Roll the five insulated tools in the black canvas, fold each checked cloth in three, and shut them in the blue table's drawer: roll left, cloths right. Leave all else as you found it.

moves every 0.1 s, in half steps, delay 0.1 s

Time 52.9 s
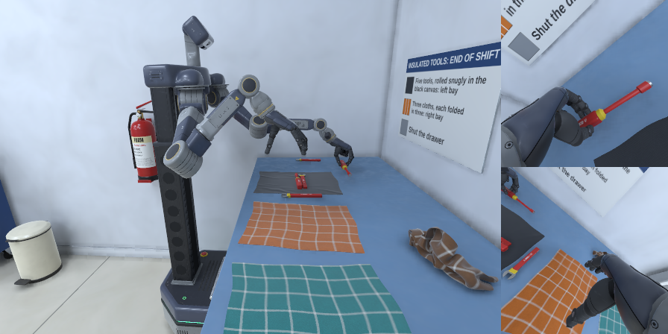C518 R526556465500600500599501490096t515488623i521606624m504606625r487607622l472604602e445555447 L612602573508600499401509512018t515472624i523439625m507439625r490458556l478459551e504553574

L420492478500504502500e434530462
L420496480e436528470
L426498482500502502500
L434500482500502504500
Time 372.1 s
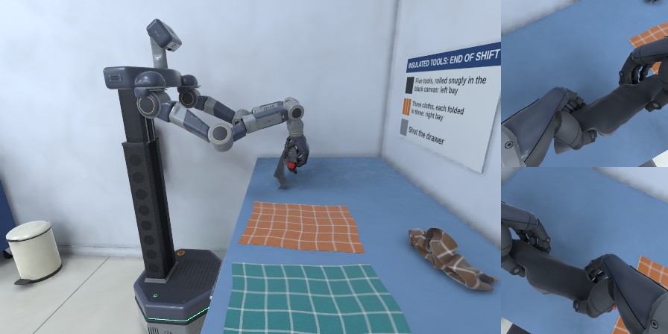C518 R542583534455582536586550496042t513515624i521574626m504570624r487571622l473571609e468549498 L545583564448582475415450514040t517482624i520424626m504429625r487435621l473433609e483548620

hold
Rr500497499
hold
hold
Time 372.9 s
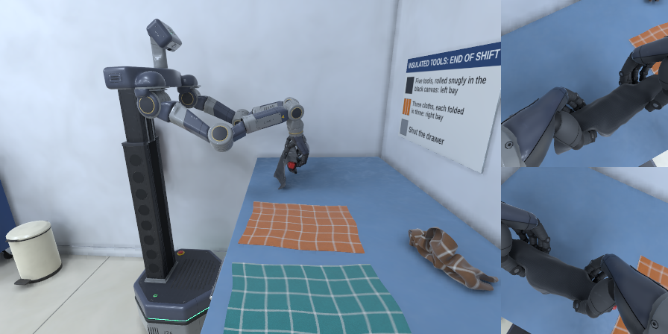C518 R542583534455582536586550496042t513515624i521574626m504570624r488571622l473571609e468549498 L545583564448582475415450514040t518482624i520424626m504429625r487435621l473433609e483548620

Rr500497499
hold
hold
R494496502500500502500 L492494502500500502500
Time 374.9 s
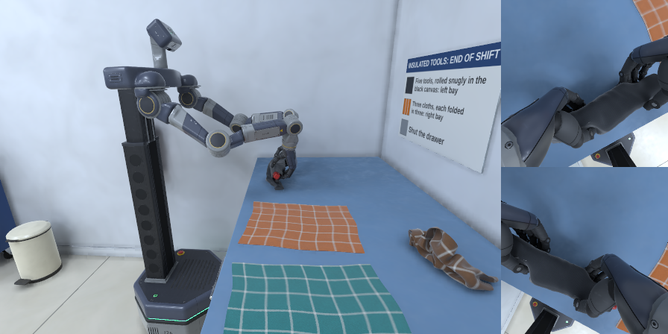C518 R526596536434565538569572498039t514517624i521572626m504569624r488570622l473572609e465555500 L529596566427564477432428513030t517475624i520427625m504433624r487436621l473433609e480554619

R478518502502500512500 L476520502500500510500
R476520502500502512500t502519497i500489498r500498500 L476520502502500512500
R476520504500500510500t502520496m500496499 L476518502502500512500t500489498l499502500
R476520502500500512500l500499500 L476518502500502512500t500492499i500512498r500499501
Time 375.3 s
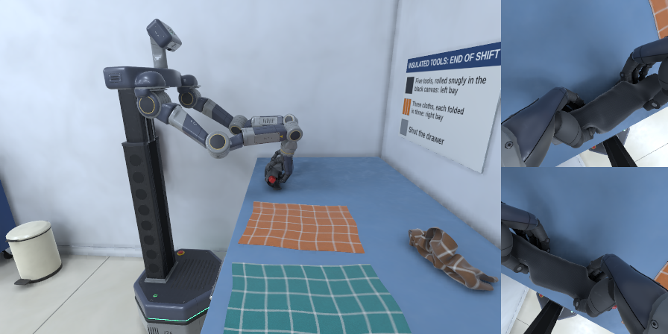C518 R521601537428558539562578498037t514518624i521569626m504569625r488570622l473573609e465557501 L525601567422558477439422511030t516475624i520427626m504433625r487436621l473435609e479556618

R476518502500500512500r500497499 L474518502500502512500t500494499i500511498m500503500
R478514502500500510500 L476514502500500510500t499496500i501510499l500501500
R482512502500500508500m500496499l499499500 L480510502500500508500t499497500i501509499
R486508502500502506500 L486506502500500506500t499498500l500502500
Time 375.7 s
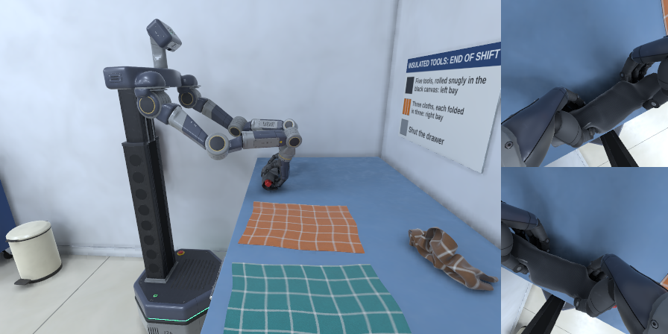C518 R516605537423551539555583499035t514519624i521568625m504568625r487569621l473574609e464558502 L520605567417551478446417511030t516476624i521428626m504434625r487435622l472437609e478558617

R490504502500502504500 L490504502
R494500502 L492500500500500502500t499499500
Rt503518497 Li500508499
R496498500
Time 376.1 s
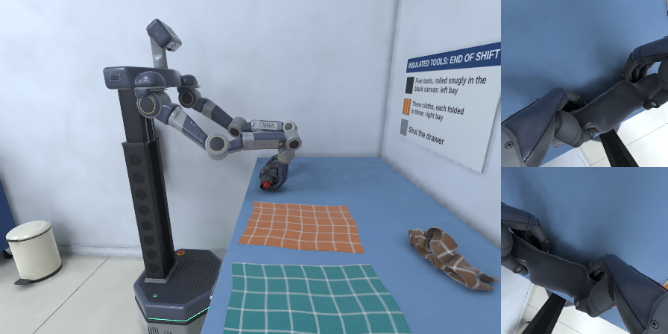C518 R515606537422549540553585499034t513519624i520568625m504568625r487569621l473575609e464559502 L519606567416549478448415510030t516477625i521428627m504434625r487435622l472438609e478558617

Rt503517497r500499500l500498500
Rt503516497 Ll500501500
Ri500492498l500499500
Rt503515497 Lt500499500
Rt502514498
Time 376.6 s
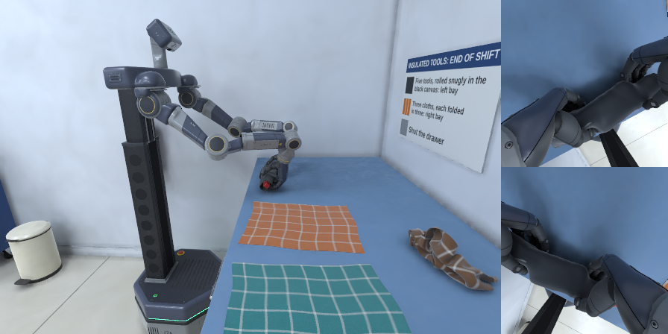C518 R515606537422549540553585499033t513519624i520568625m504568625r487569622l473575609e463559502 L519606567416549478448415510031t515477625i521428627m504434625r487435622l472439609e478558617

hold
Rt502513498i500493499m500498500 L496498502
Rt502511499i500494499 Li500506499m500501500r500499500l500498500
R496498502500500498500i500494499m500499500 L496498500500500498500i500504499m500498500r500497500l500493500
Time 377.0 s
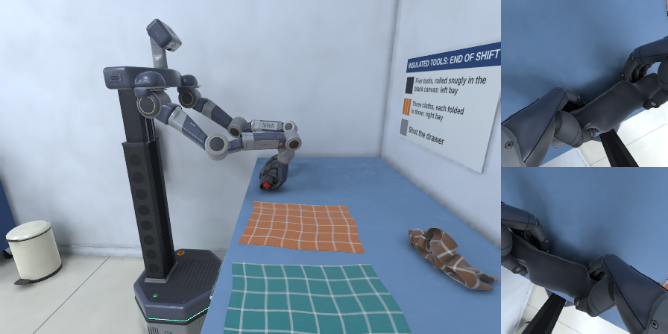C518 R515606537422549540553585499034t513519624i520568626m504568625r487569622l473575609e463559502 L519606567416549478448415511031t516478625i521428627m504435625r487435622l472439609e478558617

R496498502500500496500t502509499i500496499r500499500 L494498500500500496500t499501500i500500499m500494500r500493500l501491500
R494496502500500494500t502505500i501500500m500502500r500502500l500499500 L492496498498500494500t499498500i500502499m500496500r500496500l500492500
R494496504498500492500t502500500i501506500m500507500r500506500l500502500 L492496498498500494500t500504500i500498499m500493500r500493500l500490500
R492498504498500492500t501502500i500503500m500504500r500503500l499500500e494506490 L492496500498500492500t500501500i500502499m500498500r500498500l500495500
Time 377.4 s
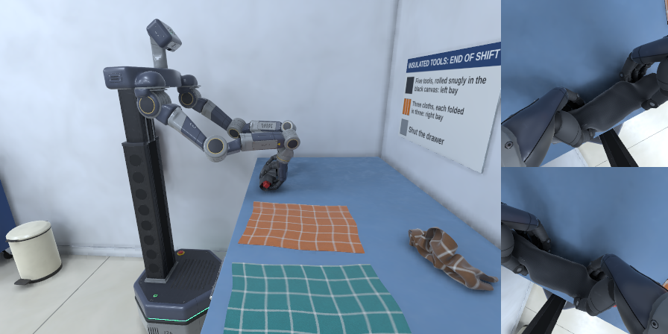C518 R515606537424552539556583499035t514519625i521570626m504569625r487571622l473576609e462561501 L518606567417552478445417511035t515477625i521426626m504430626r487429622l473429609e476560618

R494498502500500492500t501496500i500508499m500508500r500507500l500503500 L492498500498500492500t500507500i500497499m500494500r500493500l500492500
R494498502500500492500t500499500i500504499m500502500r500502500l500501500 L492498500500500492500t500502500i500502499m500499500r500498500l500498500e496508512
R492498502500500492500t500494500i500508500m500506500r500506500l500506500 L494498500500502492500t500507500i500496499m500493500r500493500l500493500
R492498500498500490500t500498500i500503500m500502500r500502500l500502500 L494498502498500490500t500502499i500500499m500498499r500499500l500499500
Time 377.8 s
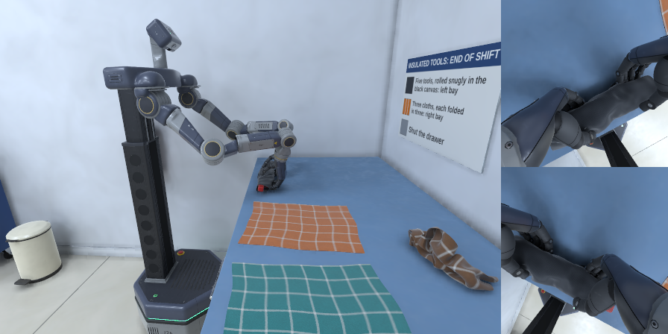C518 R514606538427556539561579499044t515518625i521578625m504576625r487577622l473579609e460563499 L517606567421557478440421511044t515482625i521423625m504424626r487423622l473422610e474563621

R494498500498500486500t500494500i500507500m500506500r500506500l500504500 L492498502498500486500t500506500i500493500m500494500r500494500l500494500
R492498502498500484500t500498500i500501500m500502500r500502500l500502500 L490498500498500484500t500502500i500497500m501498500r500498500l500498500
R492498500498500484500t500494500i500504500m500506500r500505500l500506500 L492498500498500482500t500506500i500494500m501494500r500494500l500494499
R492498500498500484500t500497500i500500501m500502500r500502500l500503500 L492498502498500482500t500502500i500499500m500498500r500498500l500498499
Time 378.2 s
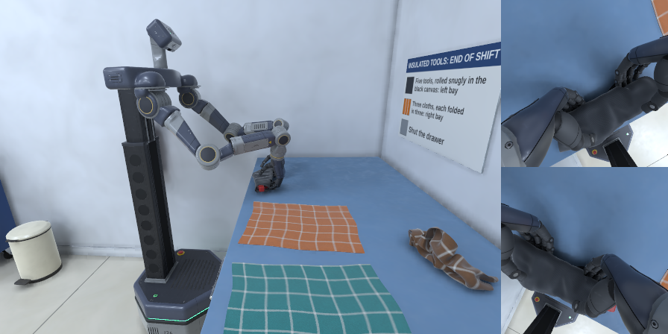C518 R513606538434565538569572498054t515513625i521583625m504581625r487582622l473584609e455567497 L516606567427564477432428513055t515487625i521416625m504418626r487418622l473416610e471567624

R492498500500500482500t500494500i500504500m500505500r500505500l500503500 L492498502500500484500t500506500i500497501m500494500r500494500l500497500
R492498502500500482500t500497500i500501500m500502500r500502500l500502500 L492498500498500484500t500503500i500500501r500497500l500498500
R494498502498500484500t500494500i500505500m500506500r500506500l500503500 L494498500498500482500t500506500i500496501m500494500r500494500l500497500
R494498502498500484500t500497500i500503500m500503500r500503500l500501500 L494498502498500482500t500503500i500497500m500498500r500497500l500499500
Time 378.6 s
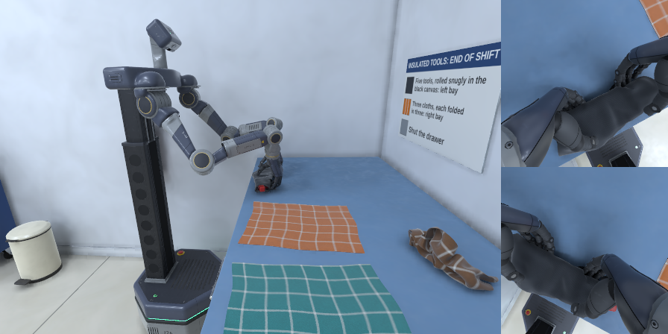C518 R512606538443573537578563497064t515507625i521586626m504586625r487587622l473589609e449572495 L515606567436573476423438514066t515493625i521412626m504412626r487413622l473412609e466572627

R496500500498500482500t500494500i500506500m500506500r500506500l500505498 L496500502498500484500t500506500i500494500m500496500r500495500l500495499
R498500500498500482500t500496500i500503500m500503500r500503500 L498500500498500484500l500495498
R500500500498500484500t500494500i500505500m500505500r500505500l499506498 L500500498498500482500t500505500i500496500m500495500r500495500l500495498
R500500500498500484500m500504500l500503499 L502500500498500482500t501504500r500496500l499495498
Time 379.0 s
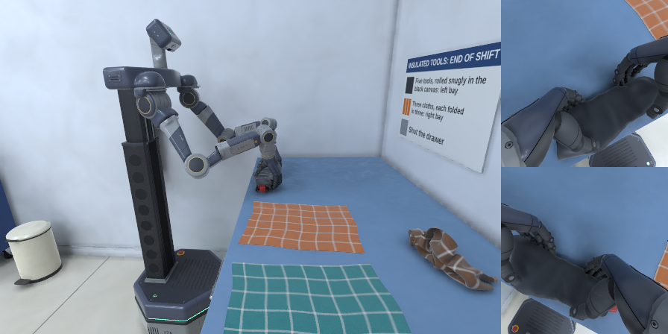C518 R512607538453581536586552496076t515501625i521592626m504592625r487593622l473594607e444576495 L515607567446581475416448514078t514499625i521406626m504407626r487407622l473407608e461576629

R502500500500500484500t500496500i500505500m500505500r500505500l500503499 L504500500500500484500t501504500i500497500m500496500r501496500l499495498
R506498500500500486500t500497500i500504500m500504500r500504500l500503499 L504498500500500486500t500504500i500497500m500497500r501496500l500496498
R512492498498500488500t500497500m500503500r500503500 L510492500498500488500m500497500l500498499
R518486498498500490500i500502500m500502500r500502500l500502499 L518486498498500490500t500502500i500499500r500498500
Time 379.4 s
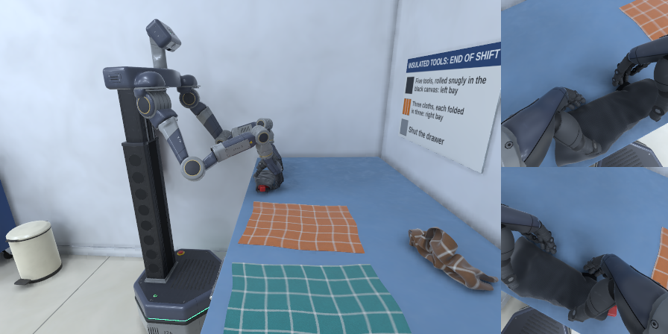C518 R514607538462586535591542495087t514496625i521598626m504598625r487598622l472598606e440579495 L517607567456586474410459515088t515504625i521402626m504402626r488402622l472402606e458578630

R516480500500500490500 L518480498500500492500
R510476500500500490500 L512476500500500492500
R506468498498500490500 L504468500498500488500e506494508
R502464500498500488500 L500464500498500488500
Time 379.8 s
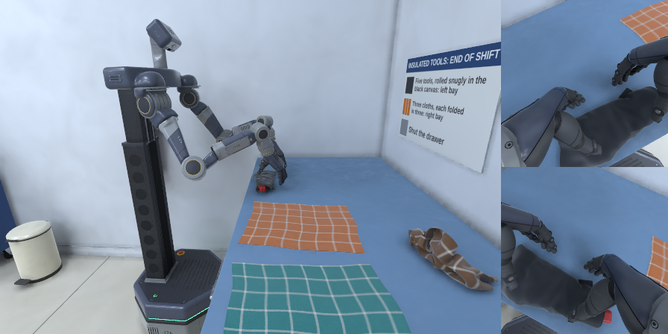C518 R518603538469589534594535495090t514495625i521600626m504599625r487599622l473599605e441578495 L521602566462589473408465515090t515506625i521401626m504401626r488401622l472402606e459577630

R500464500500500488500 L500464500498500490500
R498466500500500490500e504494490 L500466500500500490500
R500472500500500494500 L500472500500500492500
R498480500500500496500 L498480500
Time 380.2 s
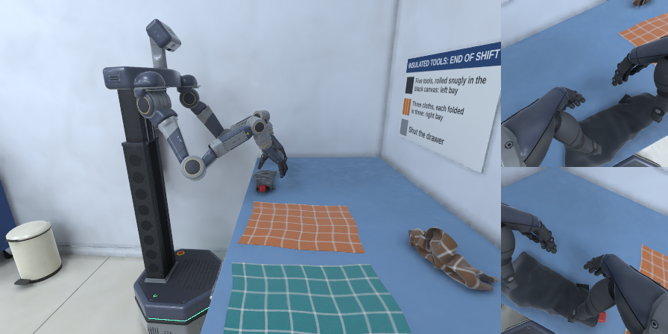C518 R519595538476591534596527495090t514494625i521600626m504599625r487599622l473599605e441577493 L522595566470591473405473515090t515506625i521401626m504401626r488401622l472402606e459577632

R498488502 L498488502500500498500
hold
R498498500
hold
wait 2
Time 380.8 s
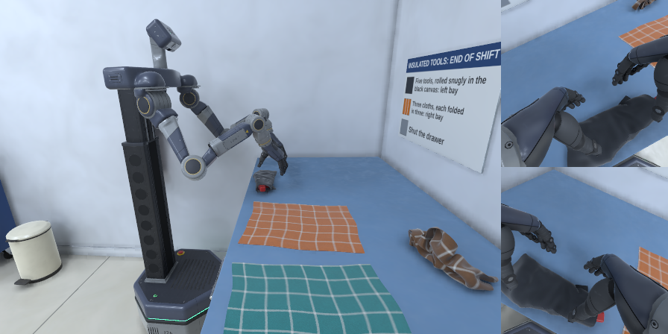C518 R519593538477591534596526495090t514494625i521600626m504599625r487599622l473599605e442577493 L522593566471592472405474515090t515506625i521401626m504401626r488401622l472402606e460576632

R498498496498496498500 L498498500
R496498490496492494500
R496496482496488490500
R496496476496484488500
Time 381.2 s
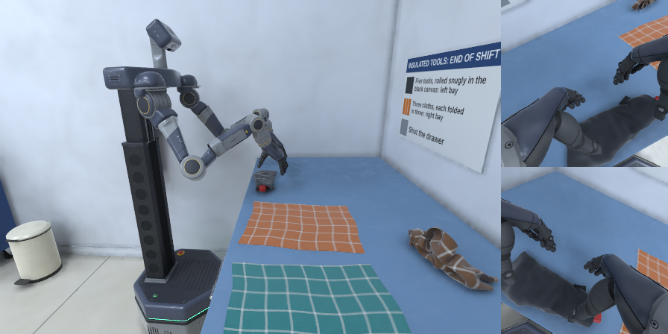C518 R518593536478593531597523498090t514494625i521600626m504599625r487599622l473599605e441577492 L522593566471592472405474515090t515506625i521401626m504401626r488401622l472402606e460576632

R496496470494480484500
R496496466492476482500
R496494466490474480500
R494496468490474480500
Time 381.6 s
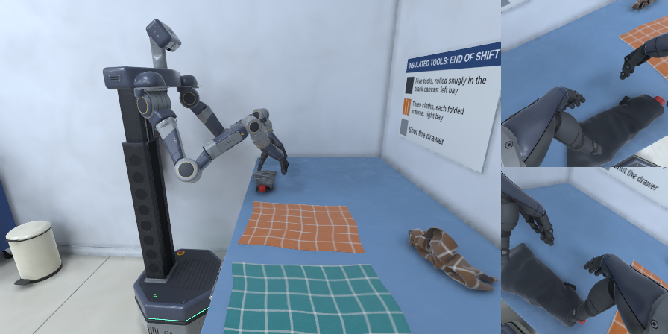C518 R518592529486596523598511514090t514494625i521600626m504599625r487599622l473599605e437579490 L522593566471592472405474515090t515506625i521401626m504401626r488401622l472402606e460576632

R494498472492474480500
R494498476492474482500
R494498478492474482500
R494498482492474480500
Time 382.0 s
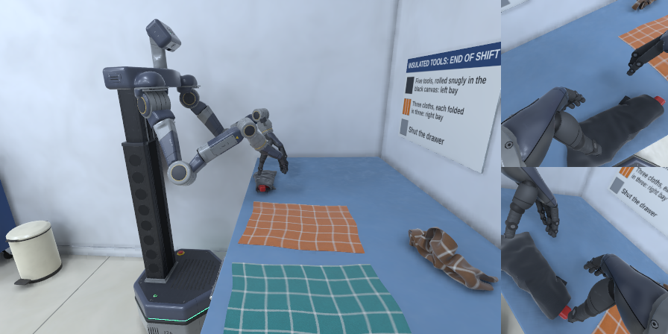C518 R518592522496599515594499533090t514494625i521600626m504599625r487599622l473599605e431580488 L522593566471592472405474515090t515506625i521401626m504401626r488401622l472402606e460576632

R494498486492474482500
R494498490492476482500
R494500494496474482500
R494500498500472484500t501499500
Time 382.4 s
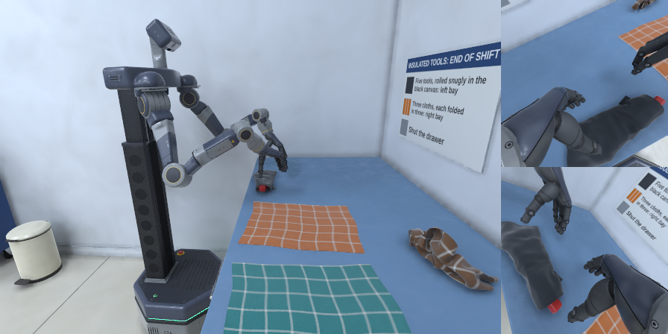C518 R517592519508599509585488551090t514494625i521600626m504599625r487599622l473599605e427582487 L522593566471592472405474515090t515506625i521401626m504401626r488401622l472402606e460576632

R492502498504472488500t501504501i500498500m500499500
R492504498508472492500t500501500i500499500
R490506498510470492500t500503501i500499501
R488508498512470492500t500499499i500500499r500499500e496496488
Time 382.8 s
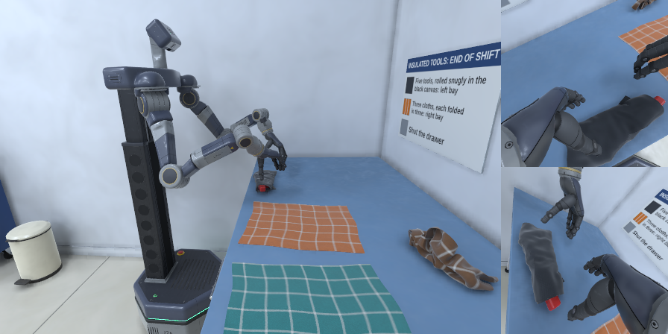C518 R516593519514598516571479567087t515496625i521598626m504598625r487600622l473599605e424583487 L522593566471592472405474515090t515506625i521401626m504401626r488401622l472402606e460576632

R486512500512470492500t500502500i500498500m500499500
R486512500512470492500t500499499i500500499m500500499
R488514502512470492500t500501500m500499500
R488516502510470492500t500498500l499500500
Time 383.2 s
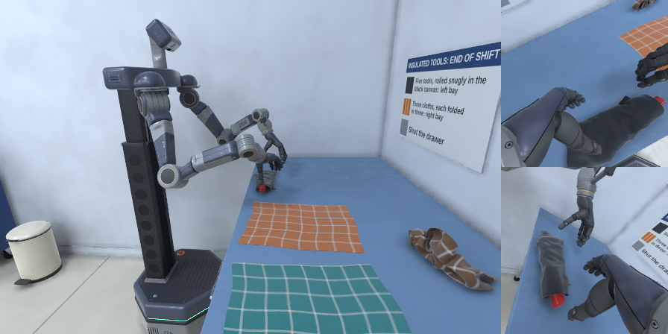C518 R514595519516595528552468579086t515497625i521597626m504598625r487599622l473599605e423582485 L522593566471592472405474515090t515506625i521401626m504401626r488401622l472402606e460576632

R486518502510470492500t500499500
R486520502512472492500r500499500
R488524504512476494500t500505501i500497501m500499500l500501500
R490526504510480496500t500501500i500499500
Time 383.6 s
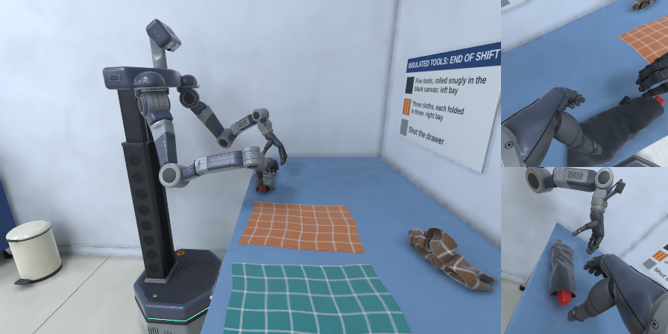C518 R511600520514591540531458585086t515496625i521598625m504597625r487598622l472597606e425581485 L522593566471592472405474515090t515506625i521401626m504401626r488401622l472402606e460576632

R492522504508486498500t500502500i500498500
R494514504504490498500t500507501i500496501m500498500
R496506504t500499499i500501500m500501500
Rm500501500
